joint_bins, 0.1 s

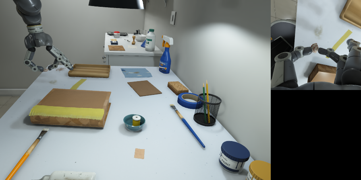R joints -40 17 -36 141 5 25 21, 415 12 841, 9 -9 -99, 84 -52 12, 17, tips 0 -24 158, 30 105 171, 0 17 160, -30 109 169. Torso joints 702. Camera -21 -828 1157, 74 53 -42, 61 -79 6

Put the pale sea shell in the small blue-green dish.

136 128 125 126 124 133 120 5 128 128 128 128 128 128 128 128 128 128 128 128 128
